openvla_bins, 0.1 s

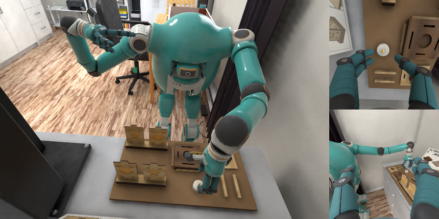R -158 -257 619, 92 33 -20, -37 60 -71, 126, tips 0 -75 146, 12 74 147, -12 74 147. L 122 221 537, -13 73 67, 6 -67 74, 46, tips 0 32 145, 12 -31 147, -12 -31 147. Camera 600, 4 -74 -68

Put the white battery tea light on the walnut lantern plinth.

128 128 128 128 128 128 255 128 128 128 128 128 128 128 128 128 127 131 130 128 128 128 94 128 128 128 128 128 128 128 128 128
